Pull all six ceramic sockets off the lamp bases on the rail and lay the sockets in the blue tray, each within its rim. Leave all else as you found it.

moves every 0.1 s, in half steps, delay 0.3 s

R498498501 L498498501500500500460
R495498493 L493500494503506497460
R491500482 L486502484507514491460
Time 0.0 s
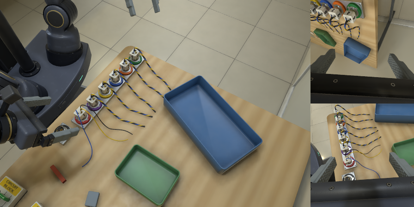C558 R445635326552566553570502429110e355590346 L494646434526568431569537562110e405590493

R484500463 L474504471513524482500
R477498444 L462504456518536474460
R474498435 L455506446523544470460
R474500435 L455506446522546468500
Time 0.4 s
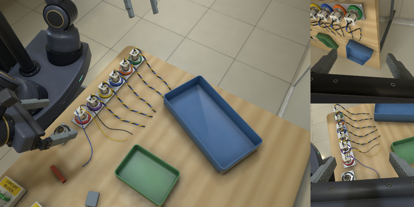C558 R443635322552567553570502429110e357590345 L491646431524569432577529557087e404590494

R475500445 L453508447522548468500
R481500460 L452508445524548468500
R490498478 L455506446524546468500
L455506446524546468500
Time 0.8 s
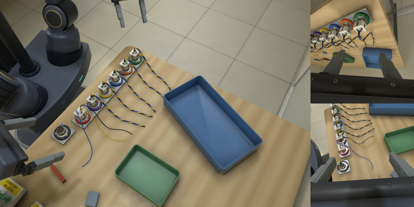C558 R437635307552566553570502429110e362591341 L480648418518577439597497524048e404591495

L455506448523546470500
L455506448523546470500
L456506446524548468500
L456506446524548468500
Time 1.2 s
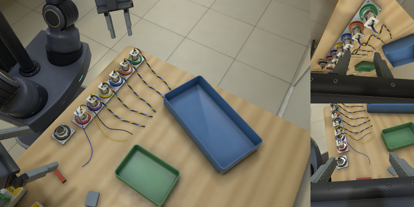C558 R437635305552566553570502429110e364591340 L472650407517583446596475492047e408591495

L457506448522546468500
L457506448522546468500
L456506446524548468500
R498500501 L459504447523546470500
